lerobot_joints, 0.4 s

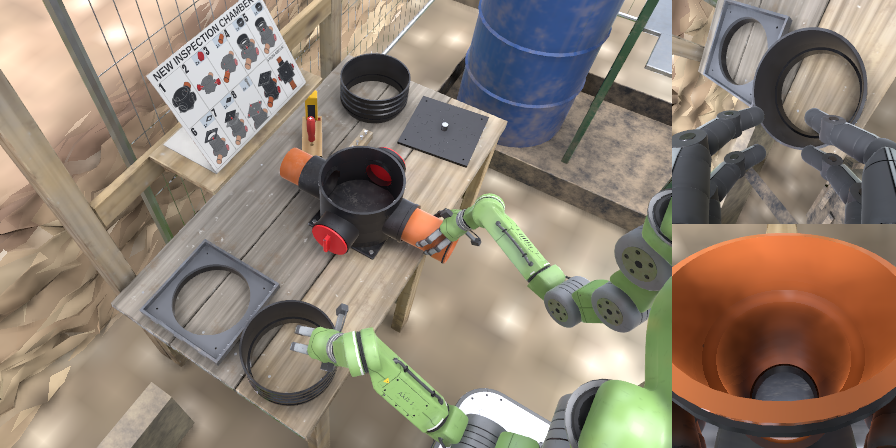R joints 27 -7 23 79 38 -81 -98, 536 -359 103, 51 2 -86, -3 100 0, 106, tips 17 -63 148, 18 59 147, -18 57 147, -18 -58 147. L joints 3 -10 48 89 44 -113 58, 592 196 320, 56 -8 -82, -78 -39 -49, 33, tips 18 24 146, 18 -25 147, -18 -24 146, -18 24 147. Torso joints 693. Base. Camera 303 534 1474, 30 -46 -83, -84 -55 0
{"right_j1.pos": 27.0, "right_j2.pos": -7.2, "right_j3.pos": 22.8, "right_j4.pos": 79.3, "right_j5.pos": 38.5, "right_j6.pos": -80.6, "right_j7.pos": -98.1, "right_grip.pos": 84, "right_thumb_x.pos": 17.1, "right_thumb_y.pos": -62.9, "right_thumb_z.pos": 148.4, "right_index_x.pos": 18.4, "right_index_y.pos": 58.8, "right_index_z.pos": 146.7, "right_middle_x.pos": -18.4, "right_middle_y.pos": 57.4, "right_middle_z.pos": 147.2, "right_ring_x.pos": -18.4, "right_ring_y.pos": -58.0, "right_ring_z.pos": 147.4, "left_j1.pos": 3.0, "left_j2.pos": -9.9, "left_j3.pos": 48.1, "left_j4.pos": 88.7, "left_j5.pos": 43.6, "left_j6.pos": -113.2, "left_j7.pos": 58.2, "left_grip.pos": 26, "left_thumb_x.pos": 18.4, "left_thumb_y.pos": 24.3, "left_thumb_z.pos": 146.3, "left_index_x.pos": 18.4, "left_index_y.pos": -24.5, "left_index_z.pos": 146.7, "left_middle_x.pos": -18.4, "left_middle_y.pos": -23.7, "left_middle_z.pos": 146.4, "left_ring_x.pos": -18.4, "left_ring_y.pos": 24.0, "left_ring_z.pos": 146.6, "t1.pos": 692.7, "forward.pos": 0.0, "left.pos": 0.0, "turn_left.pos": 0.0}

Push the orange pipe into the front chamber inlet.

{"right_j1.pos": 25.9, "right_j2.pos": -4.6, "right_j3.pos": 22.2, "right_j4.pos": 76.7, "right_j5.pos": 37.5, "right_j6.pos": -79.6, "right_j7.pos": -97.2, "right_grip.pos": 72, "right_thumb_x.pos": 18.4, "right_thumb_y.pos": -18.4, "right_thumb_z.pos": 149.2, "right_index_x.pos": 18.4, "right_index_y.pos": -9.3, "right_index_z.pos": 130.7, "right_middle_x.pos": -18.4, "right_middle_y.pos": -9.8, "right_middle_z.pos": 131.2, "right_ring_x.pos": -18.4, "right_ring_y.pos": 8.8, "right_ring_z.pos": 132.2, "left_j1.pos": 2.9, "left_j2.pos": -9.4, "left_j3.pos": 47.8, "left_j4.pos": 88.1, "left_j5.pos": 43.4, "left_j6.pos": -112.9, "left_j7.pos": 58.0, "left_grip.pos": 26, "left_thumb_x.pos": 18.4, "left_thumb_y.pos": 24.4, "left_thumb_z.pos": 146.3, "left_index_x.pos": 18.4, "left_index_y.pos": -24.4, "left_index_z.pos": 146.7, "left_middle_x.pos": -18.4, "left_middle_y.pos": -23.9, "left_middle_z.pos": 146.4, "left_ring_x.pos": -18.4, "left_ring_y.pos": 23.4, "left_ring_z.pos": 146.3, "t1.pos": 692.8, "forward.pos": -0.2, "left.pos": 0.0, "turn_left.pos": -0.1}
